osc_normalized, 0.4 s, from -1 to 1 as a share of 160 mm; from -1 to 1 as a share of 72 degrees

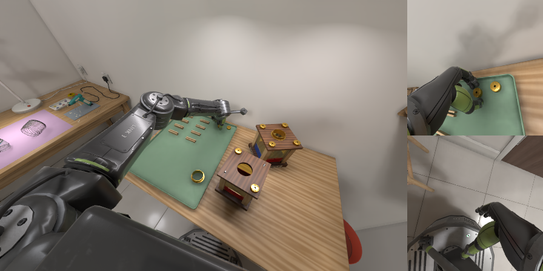R -63 -312 445, 37 52 -77, -37 -67 -64, 96, tips 15 -12 123, 21 106 124, 4 106 125, -13 107 122, -28 104 102. L 675 120 868, 0 0 -100, -95 -33 0, 31, tips 15 -24 124, 23 -69 125, 6 -70 125, -10 -40 66, -22 -39 59. Base. Head 19 48. Camera 95 24 1423, 63 22 -74, 32 -95 0

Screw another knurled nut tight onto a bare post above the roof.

[0.000, 0.000, 0.000, 0.000, 0.000, 0.000, -1.00, 0.000, 0.000, 0.000, 0.000, 0.000, 0.000, 0.000, 0.000, 0.000, 0.000, 0.000, 0.000, 0.000, 0.000, 0.000, -0.001, -0.003, 0.019, 0.000, 0.000, 0.000, 0.42, -0.001, -0.029, 0.002, 0.003, 0.035, 0.001, 0.000, 0.030, 0.002, 0.000, 0.000, 0.000, 0.000, 0.000, 0.000, 0.000, 0.000, 0.000, 0.000, 0.000]
